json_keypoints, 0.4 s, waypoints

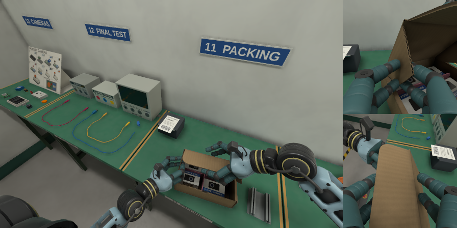R 404 -19 200, 11 76 -64, 99 -2 15, 57, tips 18 -39 131, 19 35 131, -19 39 131, -19 -36 131. L 415 82 118, 88 -46 -13, -45 -89 8, 0, tips 18 8 132, 19 -6 130, -19 -7 131, -19 7 130. Base. Camera 130 26 635, 71 24 -67, 32 -95 0
{"right": {"points": [390.6, -110.4, 275.8, 365.5, -18.0, 193.9, 441.7, -19.3, 205.3], "thumb": [18.5, -38.7, 130.7], "index": [18.6, 34.6, 130.8], "middle": [-18.6, 39.1, 131.2], "ring": [-18.6, -36.2, 130.8]}, "left": {"points": [309.5, 137.6, 133.7, 410.3, 73.4, 118.6, 419.4, 91.2, 116.9], "thumb": [18.4, 7.9, 131.8], "index": [18.6, -6.1, 130.3], "middle": [-18.6, -7.1, 130.6], "ring": [-18.6, 7.0, 130.2]}, "base": [0.0, 0.0, 0.000]}

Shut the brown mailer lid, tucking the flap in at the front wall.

{"right": {"points": [392.1, -113.3, 274.0, 375.7, -20.3, 194.1, 434.8, -21.5, 202.9], "thumb": [18.5, -33.9, 130.8], "index": [18.6, 30.1, 130.8], "middle": [-18.6, 33.2, 131.2], "ring": [-17.6, -29.5, 130.7]}, "left": {"points": [309.7, 136.8, 131.8, 410.1, 71.7, 118.1, 419.3, 89.3, 116.2], "thumb": [18.1, -11.8, 121.1], "index": [19.6, 12.3, 119.6], "middle": [-17.6, 12.7, 121.3], "ring": [-17.6, -20.9, 111.1]}, "base": [-0.3, 0.2, 0.000]}
